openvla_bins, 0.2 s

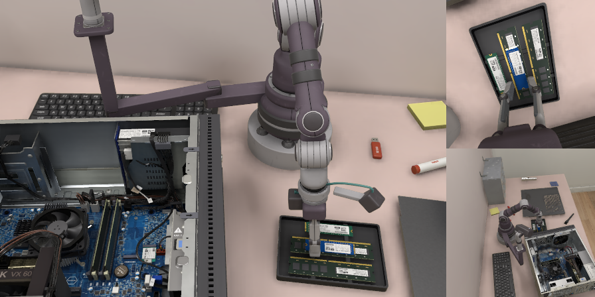R 149 146 761, 14 75 65, -13 66 -73, 27. Camera 649, -1 -74 -67

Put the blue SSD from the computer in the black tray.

128 126 126 128 128 128 100
